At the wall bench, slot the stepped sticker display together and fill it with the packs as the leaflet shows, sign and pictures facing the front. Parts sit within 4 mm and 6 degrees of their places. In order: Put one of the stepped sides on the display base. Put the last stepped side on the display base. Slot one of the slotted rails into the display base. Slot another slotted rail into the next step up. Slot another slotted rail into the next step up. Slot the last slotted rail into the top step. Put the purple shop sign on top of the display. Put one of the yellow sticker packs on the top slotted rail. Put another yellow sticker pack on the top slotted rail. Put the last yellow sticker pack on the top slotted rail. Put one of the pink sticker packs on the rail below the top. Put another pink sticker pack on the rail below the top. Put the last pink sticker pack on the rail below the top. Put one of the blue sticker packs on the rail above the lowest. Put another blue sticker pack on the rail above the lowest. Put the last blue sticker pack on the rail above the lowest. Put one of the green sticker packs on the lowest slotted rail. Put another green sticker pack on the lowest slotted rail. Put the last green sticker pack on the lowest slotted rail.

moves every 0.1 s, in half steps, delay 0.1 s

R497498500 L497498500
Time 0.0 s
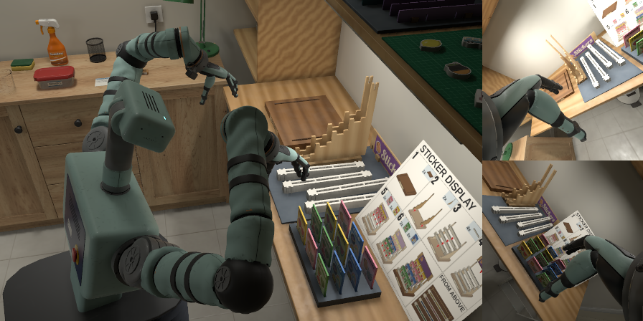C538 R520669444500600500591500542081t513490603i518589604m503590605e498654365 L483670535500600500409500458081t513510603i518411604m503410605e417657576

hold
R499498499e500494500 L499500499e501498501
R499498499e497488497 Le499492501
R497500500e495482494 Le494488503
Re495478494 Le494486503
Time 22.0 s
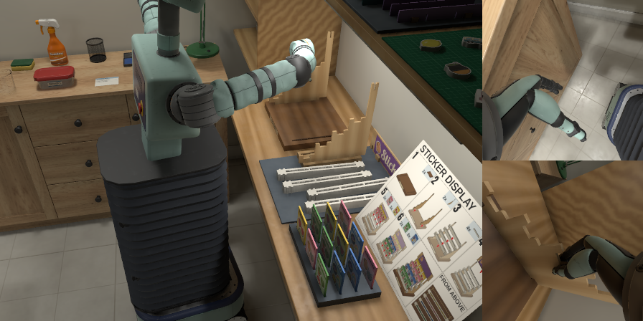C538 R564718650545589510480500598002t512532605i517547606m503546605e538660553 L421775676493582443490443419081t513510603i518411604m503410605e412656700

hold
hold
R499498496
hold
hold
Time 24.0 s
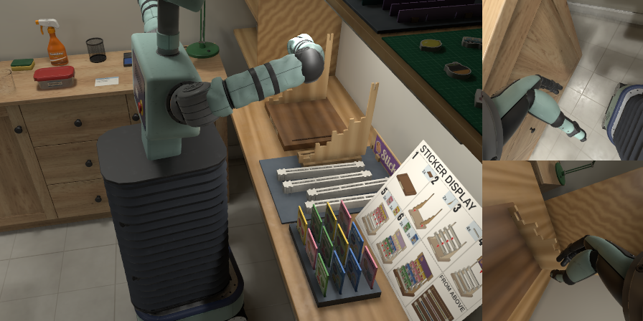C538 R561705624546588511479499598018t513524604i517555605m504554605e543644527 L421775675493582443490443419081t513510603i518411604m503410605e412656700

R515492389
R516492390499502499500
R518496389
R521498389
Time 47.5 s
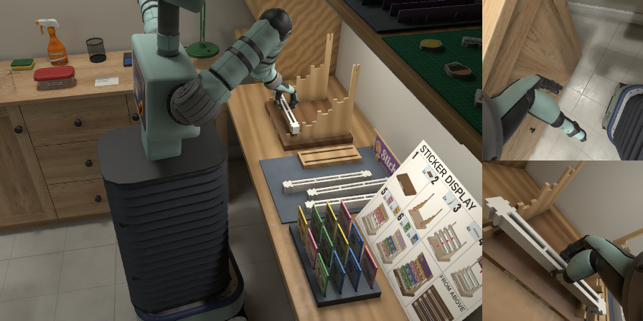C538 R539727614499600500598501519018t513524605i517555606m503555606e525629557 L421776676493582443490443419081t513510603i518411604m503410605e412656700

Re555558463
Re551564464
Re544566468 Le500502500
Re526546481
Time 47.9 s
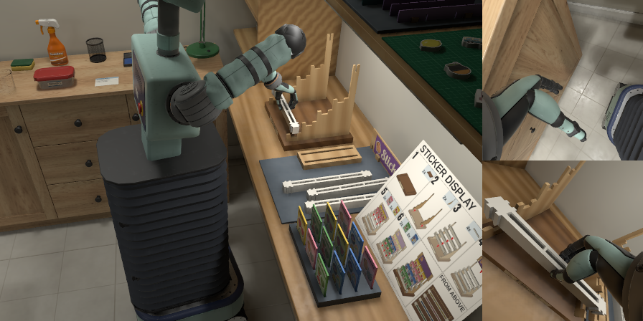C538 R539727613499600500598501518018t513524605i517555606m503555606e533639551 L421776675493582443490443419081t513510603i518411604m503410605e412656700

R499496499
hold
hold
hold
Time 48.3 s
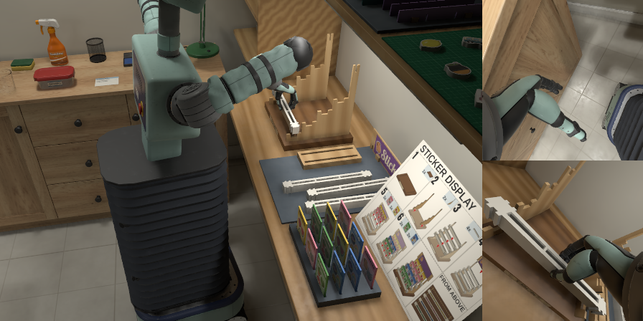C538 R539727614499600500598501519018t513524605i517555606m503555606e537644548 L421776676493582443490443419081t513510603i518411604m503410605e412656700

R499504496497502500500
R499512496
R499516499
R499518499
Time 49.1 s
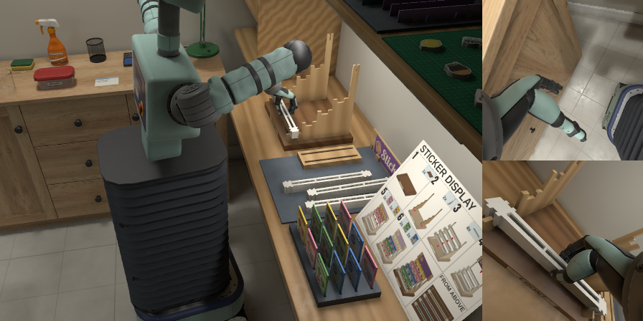C538 R539733613499600499598501518018t513524605i517555606m503555606e537648550 L421776676493582443490443419081t513510603i518411604m503410605e412656700

hold
R497498497
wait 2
Rt499502499i500496499m500497499
Rt500501500i500499500m500499500
Rt500499500i500501500m500501500
R499496499i500502500m500502500
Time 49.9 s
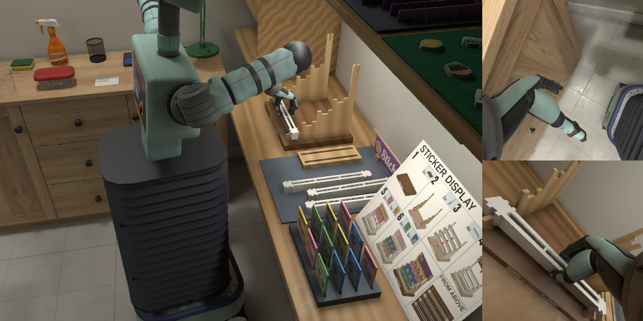C538 R539733613499600499598501518020t513523605i517555606m503555606e537648550 L421776676493582443490443419081t513510603i518411604m503410605e412656700

R499484499t500499500i500502500m500502500
R500468497t500498500i500503500m500503500
R500452494500498500500t500494500i500505500m500505500
R500438492500494500500t500496499i500503499m500503499
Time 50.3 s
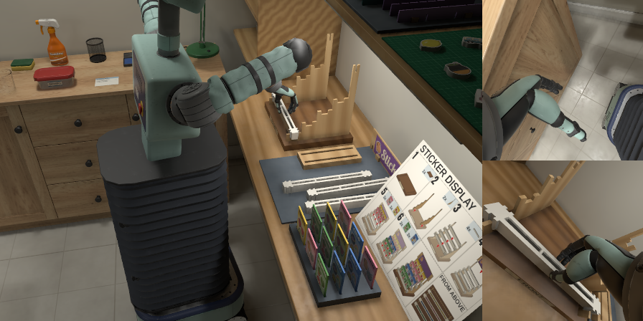C538 R539727613499600499598501518026t512520605i517559606m503559606e537644548 L421776676493582443490443419081t513510603i518411604m503410605e412656700

R505422476500482500500t500498499
R512412459500470500500
R518418446500464500500t500501500
R520430436500462500500m500499500
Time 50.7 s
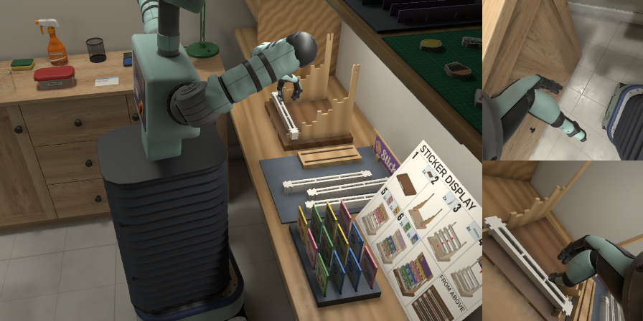C538 R542710606500600499593501537029t512518605i517560605m503560605e539635531 L421776676493582443490443419081t513510603i518411604m503410605e412656700

R523438430500462500500
R526446425499462501500
R526454419499462501500
R525464415501462501500
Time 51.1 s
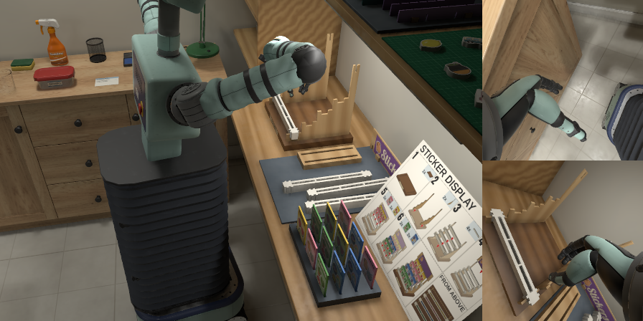C538 R547699590500600499578501562028t513519605i517560605m503559605e538634504 L421776676493582443490443419081t513510603i518411604m503410605e412656700

R527474411501462501500
R527486408500462500500
R527500408500462500500
R527512411499462501500
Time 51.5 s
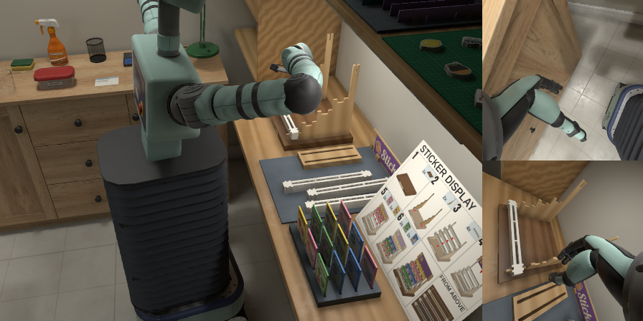C538 R553696571500600500557500582028t513519605i517560605m503559605e531640479 L421775675493582443490443419081t513510603i518411604m503410605e412656700

R525524412499462501500
R525534415500462500500
R522540417500462500500
R521546422500462500500
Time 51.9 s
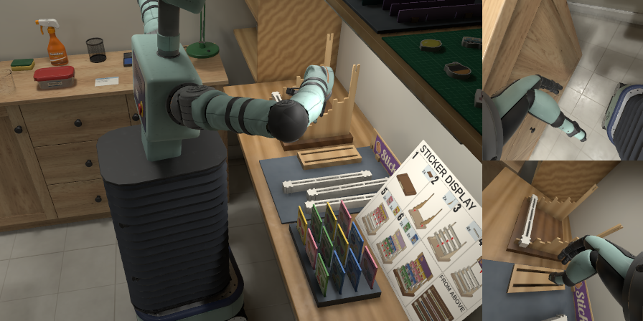C538 R558702554500600500535500594028t513519605i517560605m503559605e524646467 L421775675493582443490443419081t513510603i518411604m503410605e412656700

R519552426500462500500
R519558429499462499500
R517562433499462499500
R514566436500462500500
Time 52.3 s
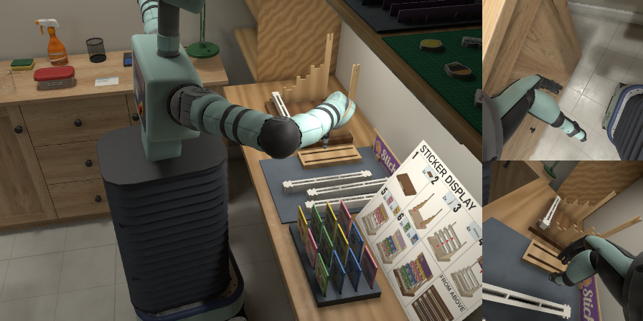C538 R563716536500600500503500600028t513519605i517560605m503559605e519654460 L421775675493582443490443419081t513510603i518411604m503410605e412656700

R512572445500466500500
R509576457499474499500e517530509
R504560475499484499500
R500536492
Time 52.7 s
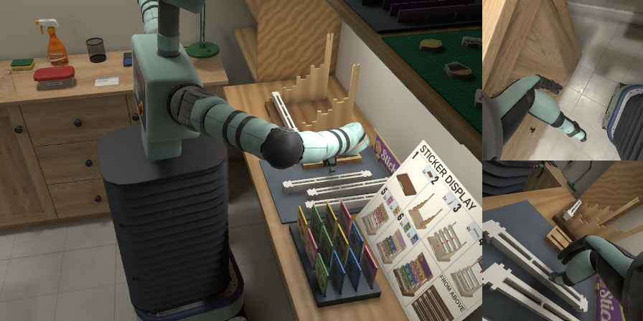C538 R566731527499600500484500599028t513519605i517560605m503559605e521659460 L421775675493582443490443419081t513510603i518411604m503410605e412656700

R499516499
R497502500
hold
hold
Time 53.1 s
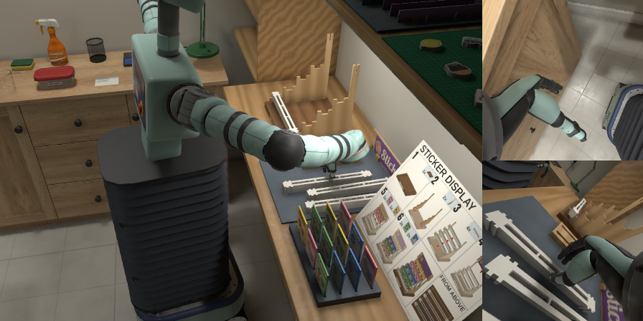C538 R566734527500600500483500598028t513519605i517560605m503559605e522661461 L421775675493582443490443419081t513510603i518411604m503410605e412656700

hold
R499510501
R500524503501498499500
R500528500
R500528500
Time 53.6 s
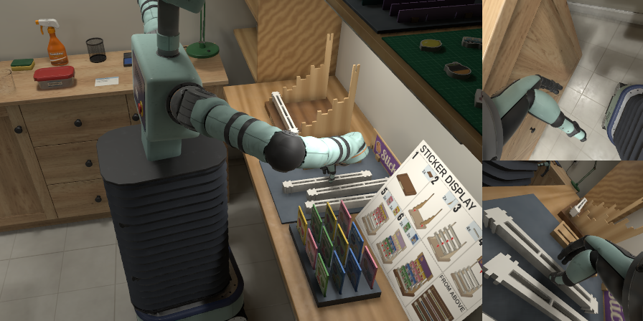C538 R566737527500600500482500598028t513519605i517560605m503559605e523663462 L421775675493582443490443419081t513510603i518411604m503410605e412656700

R499516499
hold
hold
hold
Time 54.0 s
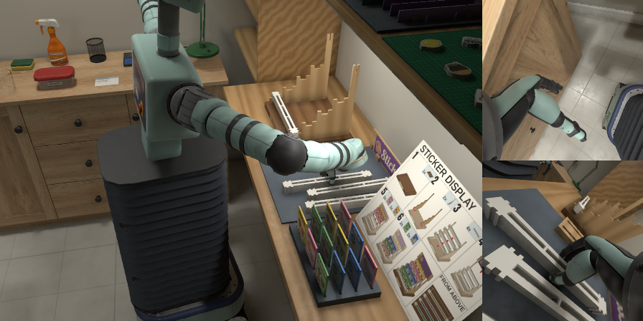C538 R566741527500600501482499598028t513519605i517560605m503559605e524665462 L421775675493582443490443419081t513510603i518411604m503410605e412656700

Rt501507500i501497501m500496501
hold
Ri500497501m500495500
Rt500504500i500496500m500496499
R497498500t500506499i500495499m500493498
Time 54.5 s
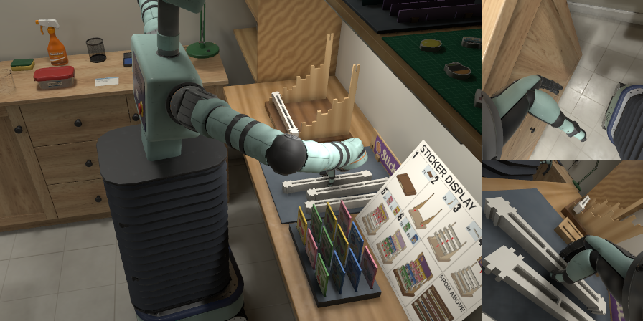C538 R566741527500600501482500598020t513524605i518557606m503556606e524665462 L421775675493582443490443419081t513510603i518411604m503410605e412656700

Ri500495499
Rt500505499i499494499
hold
Rt499505499i499494499
Ri499493498
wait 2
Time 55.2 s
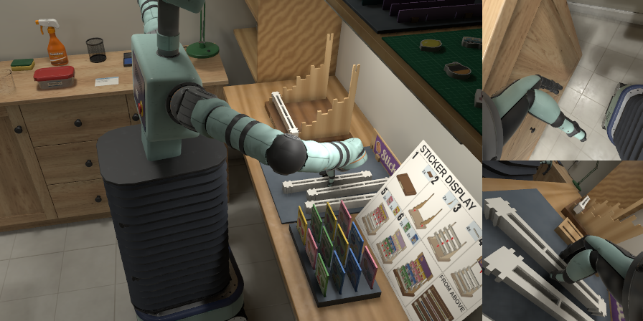C538 R566741527500600500482500598018t513523606i517553606m503553606e524665462 L421775675493582443490443419081t513510603i518411604m503410605e412656700

R500484500
R499466501500502500500
R495440510500512500500
R492418521500522500500
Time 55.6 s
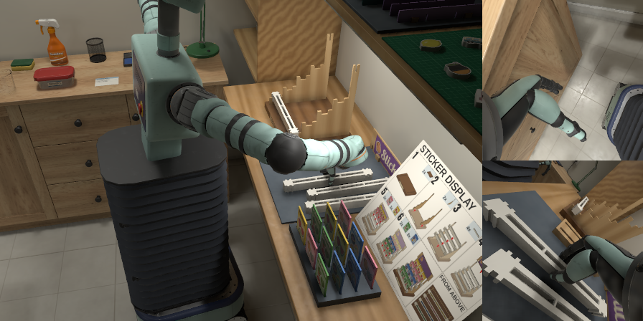C538 R566738528500600500482500598018t512522606i517552605m503553606e523663462 L421775675493582443490443419081t513510603i518411604m503410605e412656700

R486414535500528500500
R481422547501534501500
R479430557501536501500e495460507
R479436566500536500500e505462514
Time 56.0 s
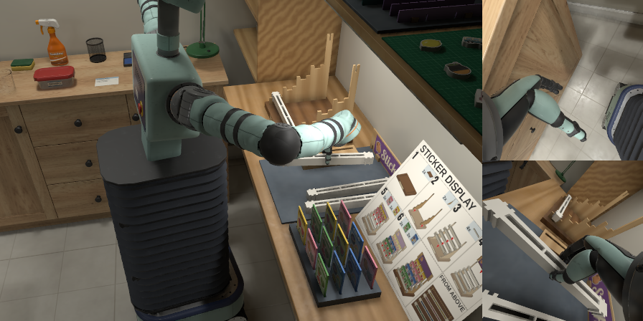C538 R563719537500600500507500600018t512522606i517552605m503553606e519652460 L421775675493582443490443419081t513510603i518411604m503410605e412656700

R479440568500538500500
R476442568501538501500
R476446571501538501500
R477446573501538501500
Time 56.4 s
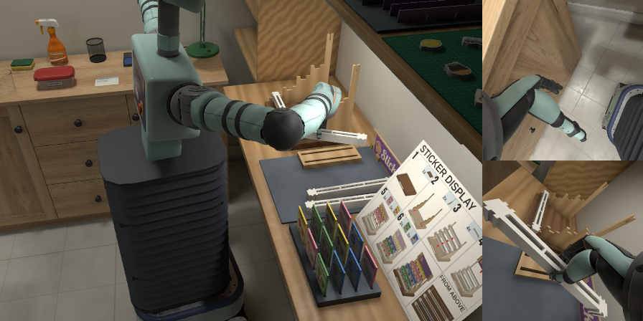C538 R558707552500600499535500594018t512522606i517552605m503553606e523646466 L421775675493582443490443419081t513510603i518411604m503410605e412656700

R478450574501538501500
R478452577500538500500
R479456578501538499500
R481462580503538500500
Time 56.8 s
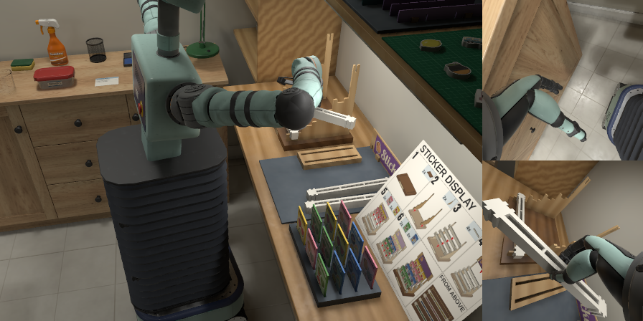C538 R554696569500600499560501580018t512522606i517552605m503553606e531639480 L421775675493582443490443419081t513510603i518411604m503410605e412656700

R484468583501538501500
R486476586500538500500
R490488587501538499500
R496500588501538499500
